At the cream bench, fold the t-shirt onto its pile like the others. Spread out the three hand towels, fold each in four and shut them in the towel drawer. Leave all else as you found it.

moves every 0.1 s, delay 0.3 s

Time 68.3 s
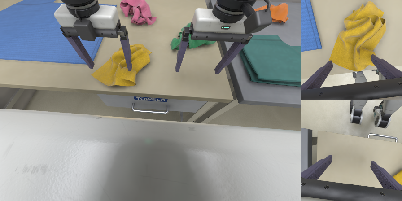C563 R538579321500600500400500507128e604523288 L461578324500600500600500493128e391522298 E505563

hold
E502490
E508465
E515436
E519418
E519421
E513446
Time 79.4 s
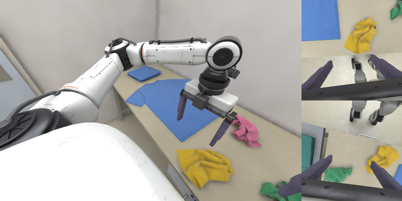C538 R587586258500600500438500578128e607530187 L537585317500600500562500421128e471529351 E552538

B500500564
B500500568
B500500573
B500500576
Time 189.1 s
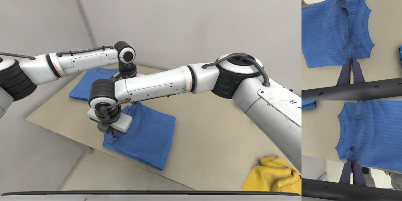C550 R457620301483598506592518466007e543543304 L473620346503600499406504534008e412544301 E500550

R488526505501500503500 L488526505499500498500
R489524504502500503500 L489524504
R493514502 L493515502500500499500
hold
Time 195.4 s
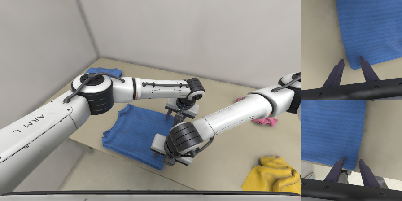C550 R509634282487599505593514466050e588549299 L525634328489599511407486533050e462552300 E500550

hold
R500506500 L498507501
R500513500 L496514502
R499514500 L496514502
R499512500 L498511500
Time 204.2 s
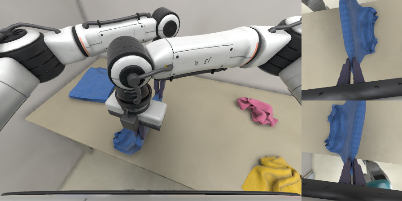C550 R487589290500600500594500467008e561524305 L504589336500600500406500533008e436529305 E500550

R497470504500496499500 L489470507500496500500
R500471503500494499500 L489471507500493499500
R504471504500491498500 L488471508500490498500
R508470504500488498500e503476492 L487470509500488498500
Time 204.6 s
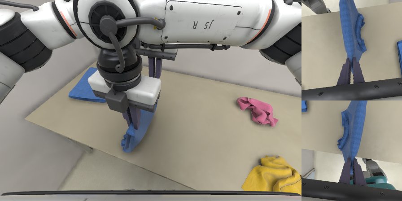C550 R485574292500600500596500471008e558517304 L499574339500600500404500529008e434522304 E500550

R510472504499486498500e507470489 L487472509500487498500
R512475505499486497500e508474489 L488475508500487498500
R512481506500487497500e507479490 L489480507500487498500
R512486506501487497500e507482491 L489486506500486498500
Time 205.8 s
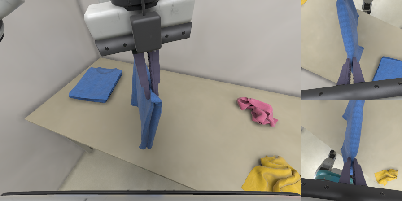C550 R500551300511599505595488530008e566494293 L484550346511599505405512470008e422512300 E500550

R513496508501487497500e508494494 L492496500501487498500
R513496509501487497500e508492492 L493497499501487497500
R512496509501487497500e507495495 L494497498501487497500
R510497509501487497500 L496497499501487497500
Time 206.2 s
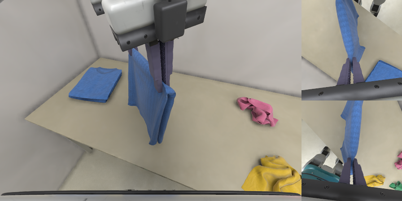C550 R506548304514599509586483548008e570490289 L480548346514599509414517452008e416512299 E500550

R509498510502487497500 L497498498501487498500
R508499511502487497500e506498496 L497498497501487498500
R507499511502487498500e507494492 L498498496502487498500e491495495
R507498510502487499500e509497494 L498498496503487499500
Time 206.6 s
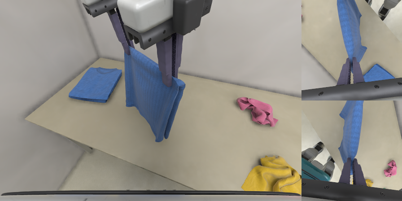C550 R510548308515598513576480562008e574490288 L479548345515598513424520438008e412512297 E500550

R507498510503487499500 L498498495502487499500
R507499512503487499500 L498499495502487499500
R506499512502486499500 L498499494502487499500
R506499511502487499500 L497499493502487499500
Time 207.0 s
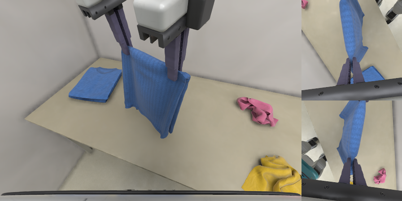C550 R513547312514597520561475575008e577488286 L478547343514597520439524425007e408510295 E500550

R506499511503487499500 L497499492502487499500
R506499512503487499500 L497499492502487499500
R506499512503487498500 L497500492502487499500
R507499512503487498500 L496500491502487499500
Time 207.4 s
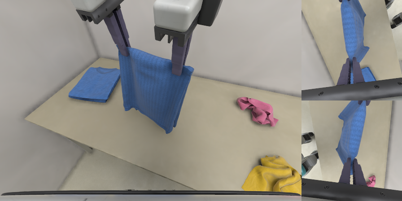C550 R516546318511596526544472585008e582491286 L477546340511596526456528415007e406509293 E500550

R506499512503487499500 L496499491503486499500
R506499512502487499500 L496499491503486499500
R506499512502487499500 L497499490502487499500
R505500513503487499500 L496499490502487498500e497492495
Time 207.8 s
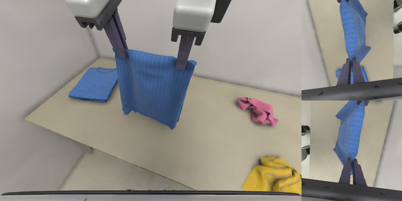C550 R519546324507594533523467591008e587494286 L475546336506594533477533409007e404507292 E500550

R505500513503487499500 L496500490502487498500
R505499512503488499500 L496500490502488499500
R503500507502492499500 L498500494501492500500
R501500502
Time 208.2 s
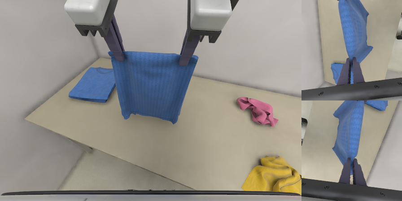C550 R521546329502593536507464593008e592498286 L474546332502593537494537407007e402505290 E500550

hold
hold
hold
hold
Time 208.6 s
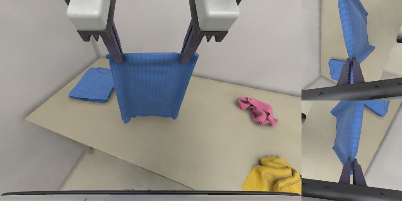C550 R522546331500592538500462592008e593499286 L473546331500593538500538407007e403504290 E500550

hold
hold
hold
hold
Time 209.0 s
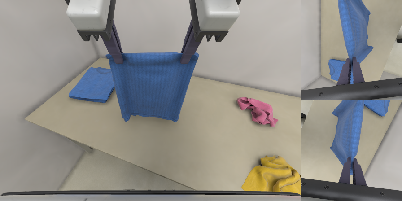C550 R522546331500593538500462593008e593499286 L473546331500593537500537407007e403504290 E500550

hold
hold
hold
hold
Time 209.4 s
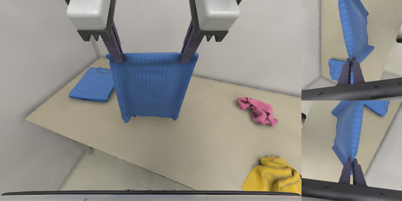C550 R522546331500593538500462593008e593499286 L473546331500593537500537407007e403504290 E500550

hold
hold
hold
hold
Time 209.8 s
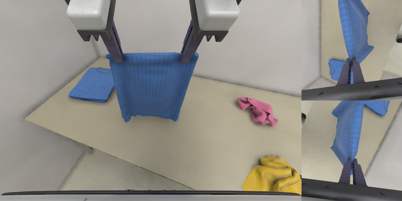C550 R522546331500593538500462593008e593499286 L473546331500593537500537407007e403504290 E500550

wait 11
B500500502
B500500507
B500500515
B500500524
R499500500 L498500499 B500500532
B500500540
B500500547
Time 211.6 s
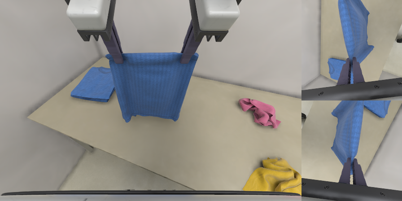C550 R522546331500593538500462593008e593499286 L473546331500593537500537407007e403504290 E500550

B500500554
R499499500 B500500560
L499499500 B500500566
B500500570
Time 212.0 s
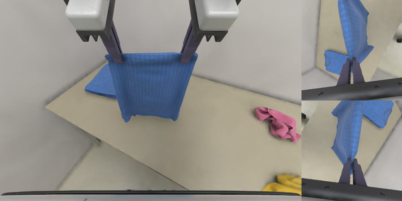C550 R522546331500593538500462593008e591499288 L473546330500593537500537407007e401504287 E500550

R500500500 B500500574
R500500500 B500500576
B500500578
B500500580
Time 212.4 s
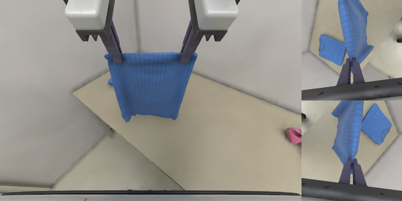C550 R521546331500593538500462593008e591499289 L473546330500593537500537407007e400504287 E500550

B500500580
L499500500 B500500579
R500500500500499500500 B500500578
B500500575
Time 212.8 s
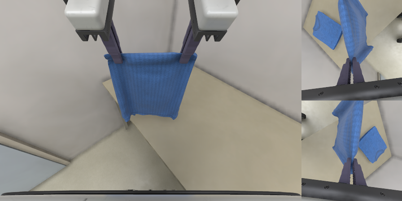C550 R521546331500593538500462593008e591499289 L473546330500593537500537407007e400504286 E500550

B500500571
R501499499500500500500 B500500567
B500500563
B500500557
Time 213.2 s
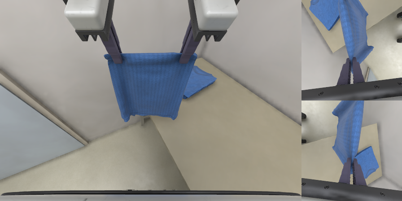C550 R521546331500593538499462593008e591499289 L472546331500593537500537407007e400504287 E500550

L501500500 B500500550
B500500543
R501500500 B500500535
R501500500500500500500 B500500527
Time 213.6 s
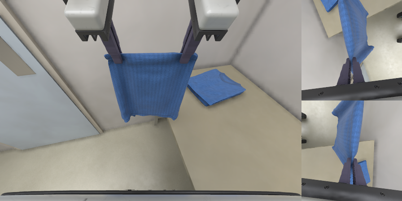C550 R522546331500593538500462593008e592499288 L473546331500593537500537407007e401504288 E500550

B500500519
B500500511
R501500500 L501499500 B502500504
B508500500
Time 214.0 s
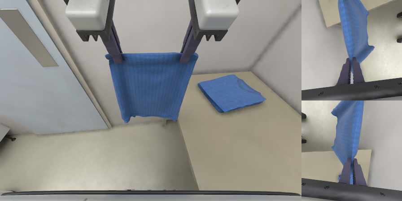C550 R522546331500593538500462593008e593499287 L473546331500593537500537407007e402504289 E500550

B519500499
B531500500
L500502503 B541500500
B549500500
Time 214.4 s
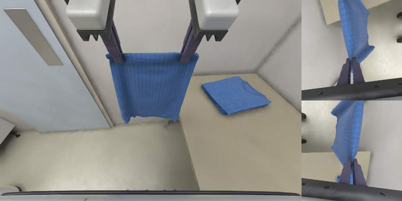C550 R522546331500593538500462593008e593499288 L473546331500593538500538407007e403504292 E500550

B555500500
B560500500
B563500499
B564500499
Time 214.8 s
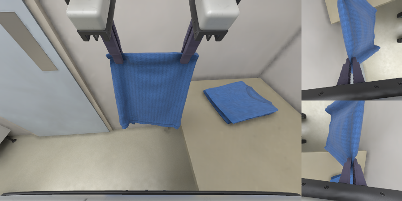C550 R522546331500593538500462593008e593499290 L473546331500593538500538407007e403504293 E500550

B563500500
B560500500
B554500500
B547500500
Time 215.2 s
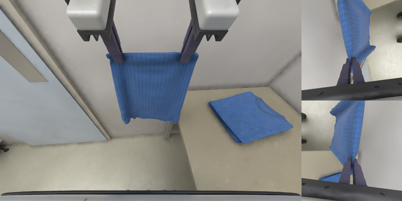C550 R522546331500593537500463593008e593499290 L473546331500593537500537407007e403504293 E500550

B539500500
B529500499
B518500499
B508500500
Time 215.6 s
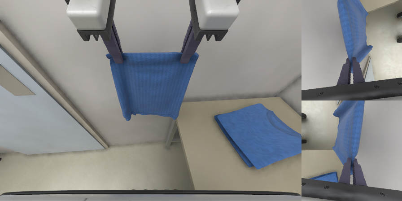C550 R522546331500593537500463593008e593499288 L473546331500593537500537407007e403504291 E500550

B501500498
B499500493
B500500489
B500500488
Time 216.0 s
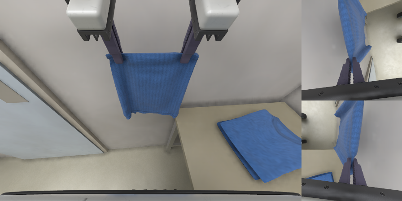C550 R522546331500593537500463593008e593499286 L473546331500593537500537407007e403504290 E500550

B500500491
hold
hold
R500500500
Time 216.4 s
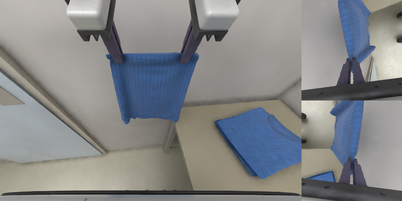C550 R522546331500593537500463593008e593499286 L473546331500593537500537407007e403504290 E500550

hold
hold
hold
hold
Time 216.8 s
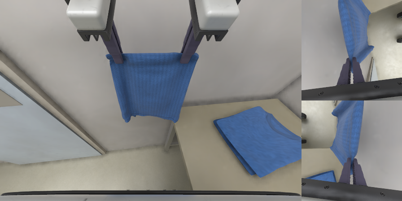C550 R522546331500593537500463593008e593499286 L473546331500593537500537407007e403504290 E500550

hold
R500500500
hold
hold
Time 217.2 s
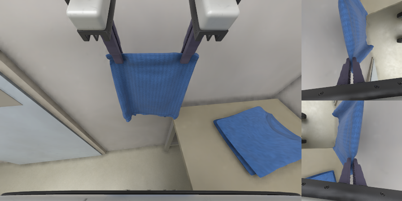C550 R522546331500593538500462593008e593499286 L473546331500593537500537407007e403504290 E500550

hold
hold
hold
hold
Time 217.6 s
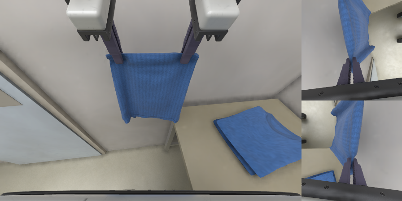C550 R522546331500593538500462593008e593499286 L473546331500593537500537407007e403504290 E500550

hold
hold
hold
hold
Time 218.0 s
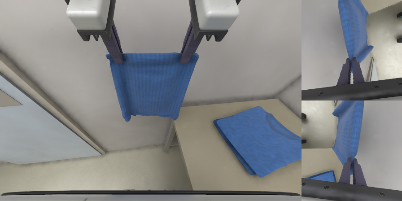C550 R522546331500593538500462593008e593499286 L473546331500593537500537407007e403504290 E500550

hold
hold
hold
B493500499
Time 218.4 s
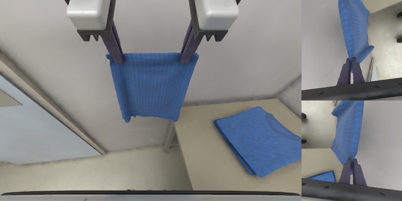C550 R522546331500593537500463593008e593499286 L473546331500593537500537407007e403504290 E500550

B480500496
B465500492
B453500490
B445501489
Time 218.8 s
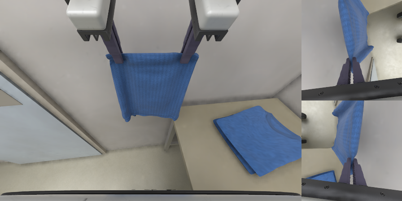C550 R522547331500593537500463593008e593499288 L473547331500593537500537407007e403504290 E500550

B443501488
B445501488
B451500490
B462500492
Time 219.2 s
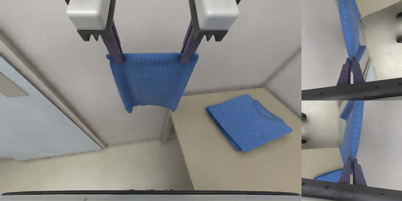C550 R522546331500593538500462593008e593499290 L473546331500593537500537407007e402504293 E500550

B475500495
B490500499
B499500509
B502500526
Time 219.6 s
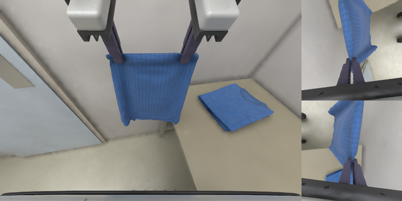C550 R522546331500593538500462593008e593499287 L473546331500593538500538407007e403504291 E500550

B501500543
R498499499 L498499498 B500500554
B499500557
R499500500 L499500500 B499500552
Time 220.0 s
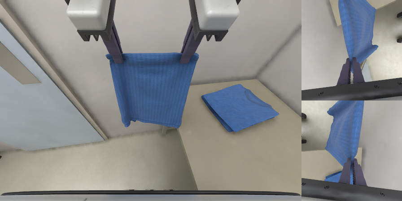C550 R522546331500593537500463593008e594499284 L473546331500593537500537407007e404504292 E500550

B500500540
B500500523
R502500500 L502500500 B504500506
B515500499
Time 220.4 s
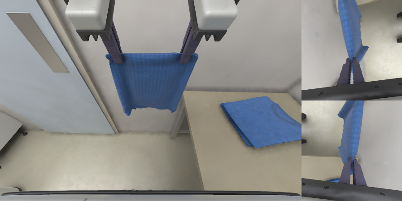C550 R521546331500593537500463593008e593499286 L473546331500593537500537407007e403504290 E500550

R502500501 B530500499
B543500500
B552500500
B554500500
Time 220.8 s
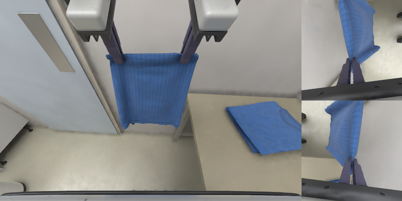C550 R522546331500592538500462592008e593499284 L473546331500593538500538407007e402504288 E500550

B551500501
B542500501
B529500500
B514500500
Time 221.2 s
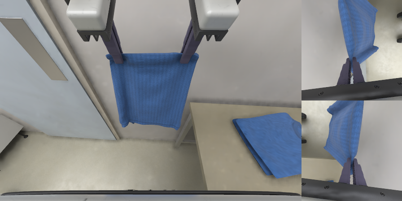C550 R522546331500593537500463593008e593499286 L473546331500593537500537407007e403504289 E500550

hold
hold
hold
hold
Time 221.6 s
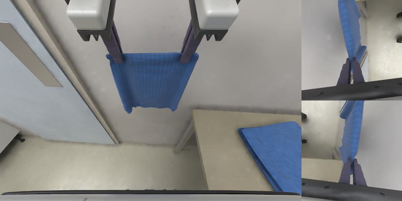C550 R522546331500593537500463593008e593499286 L473546331500593537500537407007e403504290 E500550

hold
hold
hold
L500500500
